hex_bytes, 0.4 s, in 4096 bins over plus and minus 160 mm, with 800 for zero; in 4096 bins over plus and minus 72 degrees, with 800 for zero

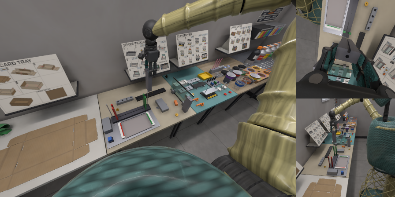R 17 367 568, 1 100 1, -38 -1 92, 49. Base. Head -11 48. Camera 762, 0 75 67, 100 0 0

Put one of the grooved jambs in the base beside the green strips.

86F7E68088098027DCA92800800800800800
